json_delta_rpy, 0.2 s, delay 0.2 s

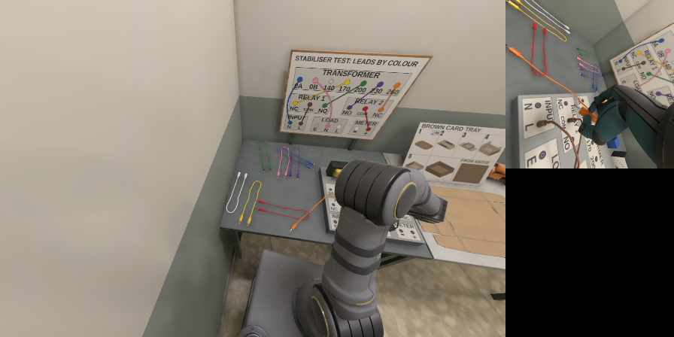R 415 -147 180, 11 -13 -99, 75 66 0, 0, tips 15 32 90, 15 52 91, 5 38 52. Base. Camera 14 178 764, 62 17 -77, 26 -97 0

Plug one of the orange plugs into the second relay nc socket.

{"arm": {"position": {"x": 10.3, "y": -29.9, "z": -0.7}, "rotation": {"roll": -4.8, "pitch": -2.5, "yaw": -10.2}, "thumb": {"thumb_x": -0.1, "thumb_y": 1.1, "thumb_z": -1.0}, "index": {"index_x": 0.0, "index_y": -1.0, "index_z": -1.0}}}
